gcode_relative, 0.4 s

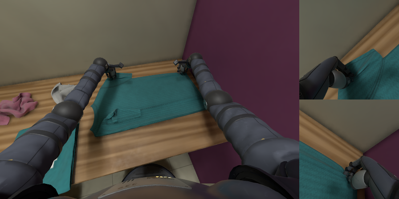R 765 -286 16, 2 0 -100, 100 1 2, 0, tips 16 49 120, 27 54 125, 5 56 125, -13 50 122, -28 52 109. L 757 196 17, 0 0 -100, -100 0 0, 0, tips 14 -41 125, 21 -53 126, 4 -51 126, -13 -47 122, -28 -48 109. Base. Head -5 54. Camera 121 -6 609, 58 -5 -81, -8 -100 0

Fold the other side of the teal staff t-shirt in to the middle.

T1 G91 G1 X-3.3 Y-0.3 Z11.2 A-0.2 B-1.9 C0.5 S0.0
T1 M100 (thumb) 1.0 0.5 -0.6
T2 G91 G1 X-9.0 Y-1.1 Z17.3 A0.3 B-0.9 C0.8 S0.0
